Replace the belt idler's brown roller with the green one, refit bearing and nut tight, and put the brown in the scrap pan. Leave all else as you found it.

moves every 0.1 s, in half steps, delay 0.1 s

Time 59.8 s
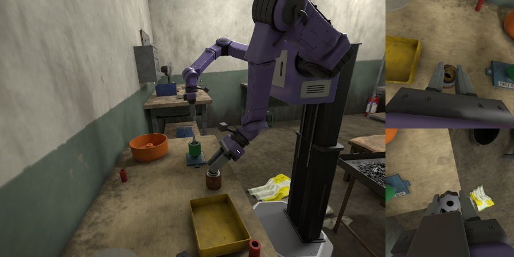C521 R496576509501600500499500600042e549483562 L510592394428569492489500599027e552475371

L485396558500508500500e551410534
L475412585500516500500e536428546
L465446612500528500500e507462555
L460474626500534500500e483490557
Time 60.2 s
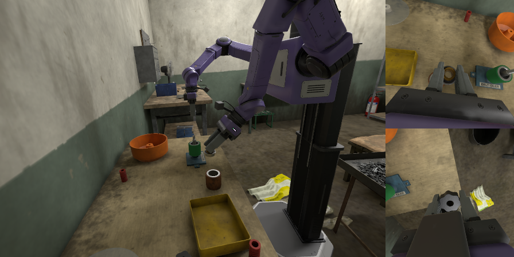C521 R496575509500600500499500600042e549483562 L507574405428569496495500600027e561458378

L458494636501538501500e466508557
L460500637501538501500e462516555
L461504636501538501500e465520555
L465502629500538500500e469520551
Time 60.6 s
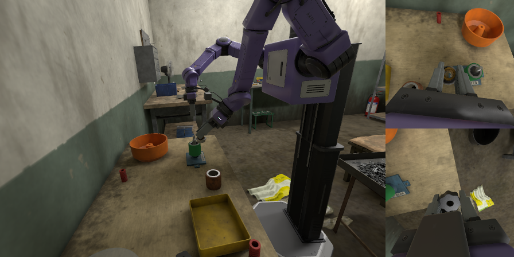C521 R496575509500600500499500600042e549483562 L500572425428569510513500599027e556459386

L471502609500532500500e475518543
L478500582500524500500e482514530
L488502547501514501500e489510517
L494500520
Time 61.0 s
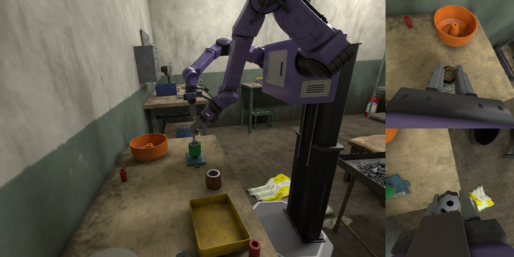C521 R496575509500600500499500600042e549483562 L495573445431569523532501595027e551462395

hold
hold
hold
L500518500
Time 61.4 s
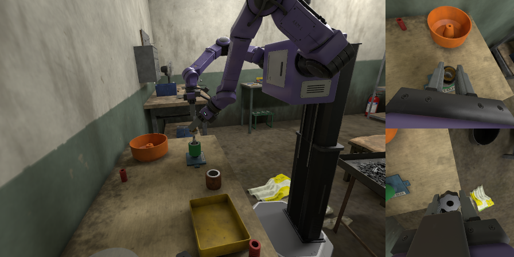C521 R496575509500600500499500600042e549483562 L494573447432569525535500594027e551463395

L500538500
L499546499
L499542499
L501534499
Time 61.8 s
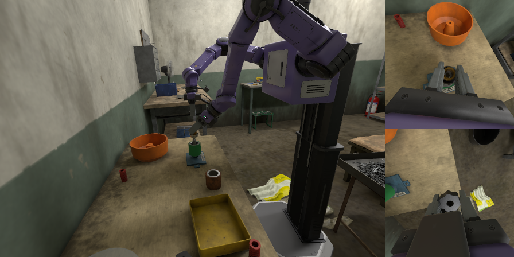C521 R496575509500600500499500600042e549483562 L494578447432569525535500594027e548467396

L503530500
L503526500
L500526500
L501526499
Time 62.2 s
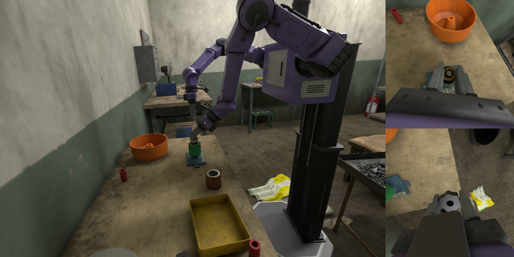C521 R496575509500600500499500600042e549483562 L494584447432569525535500594027e544473396

L500524500e490518507
L501516499
hold
hold
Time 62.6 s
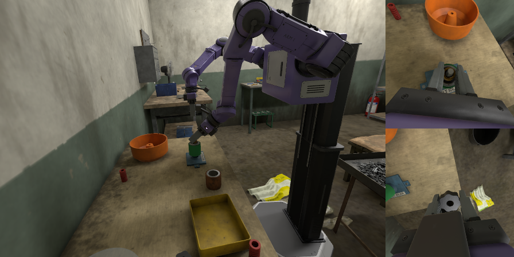C521 R496576509500600500499500600042e549483562 L494588447432569525535500594027e543476396

hold
hold
R500500477500506500500 L500500500499500499524
R500500449500510500500 L500496500
R499498415501516501500 L504476499
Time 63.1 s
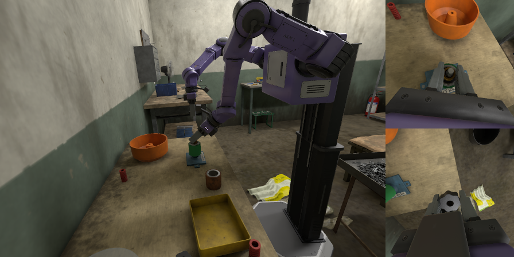C521 R496575506501600500502500600042e548483560 L494588447432569525535501594051e543475397

R499498393501520501500 L510454493
R501498377500524500500 L511432474501498501500
R502498373500526500500 L510428450501496501500e548436457
R502498373499526501500 L498450419500490500500
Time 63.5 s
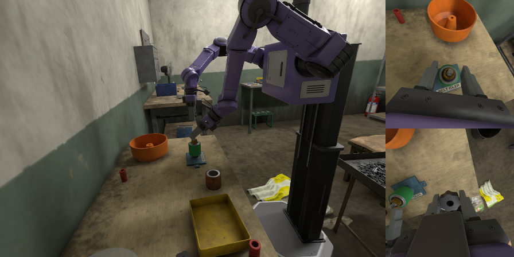C521 R496575489501600501513499599042e543484550 L495580445432569525534500594051e546470395

R501498371499526501500 L487478394500486500500
R501500371499526501500 L479502381501484499500
R498498371499526501500e488518393 L477508376500484500500e526510416
R499500373500524500500 L478510374500484500500e529510425
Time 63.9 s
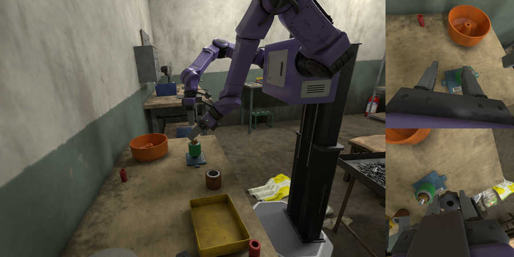C521 R496575467500600501529499596042e539487533 L493576427430569520527500596051e553465383

R501502383499524501500 L478508374500484500500e532510430
R502518412499518501500 L479508376500484500500
R501530448 L479508379499484499500
R498530479 L479508381499484499500
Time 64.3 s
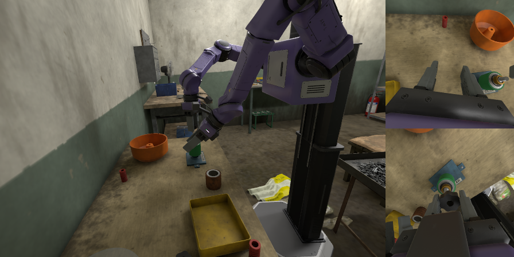C521 R497578447500600500542499591042e539493513 L489578402429569513517500599051e560468367

L480508393500486500500
L485506412500488500500e525514460
L491504435e515510476
L496502462499496501500e507502490
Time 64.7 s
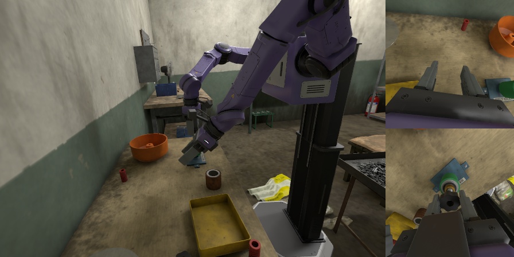C521 R496580446500600500542500591042e539494512 L487579387428569508510499599051e565470359

Le501502496
hold
hold
hold
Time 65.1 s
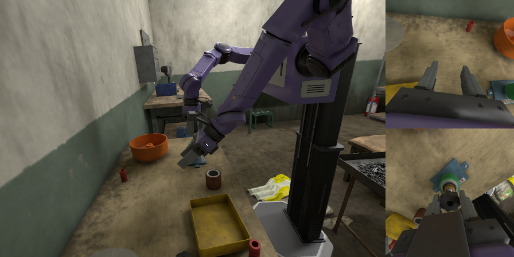C521 R496580446500600500542500591042e539494512 L486579384428569507509500600051e566470358

hold
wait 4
R500510500
R500522497
R500528497
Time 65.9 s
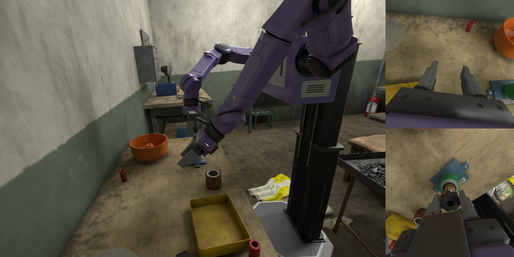C521 R496581446500600500542500591042e539495512 L486579384428569507509500600051e565470358

R499528499 L499500501
R500524500
R500526500500500500500
R499520499
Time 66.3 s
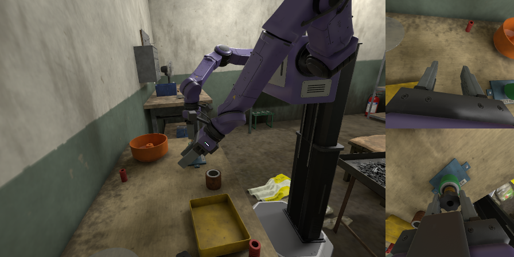C521 R496586446500600500542500591042e538498511 L486579384428569507509500600051e565470358

hold
hold
L500500500
hold
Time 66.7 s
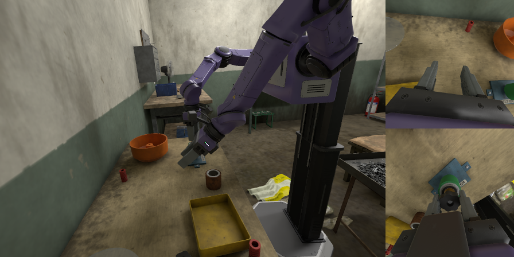C521 R496586446501600500542500591042e538499510 L486579384428569507509500600051e565470358

R497502500500502500500
R497502500500506500500
R497502500500518500500
R497502500500554500500
R497504500500594500500
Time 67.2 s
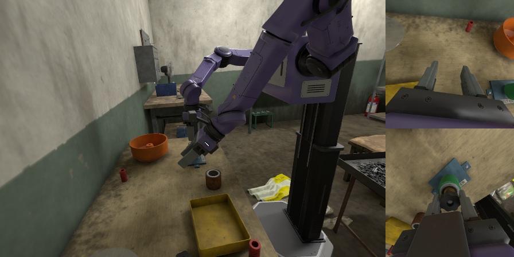C521 R496586446501600500545499589042e538499510 L486579384428569507509500600051e565470358

R497504500500624500500
R497504500501634501500
R497504500501638501500e503494494
R497504500501638501500
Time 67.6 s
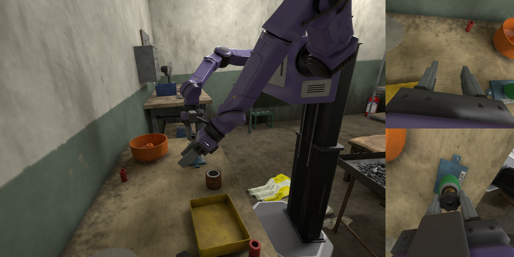C521 R496586446501600500593499536042e538499510 L487579384428569507509500600051e565470358

R499504501500638500500
R499504501500636500500
R499504501500636500500
R499504501500636500500e501492490
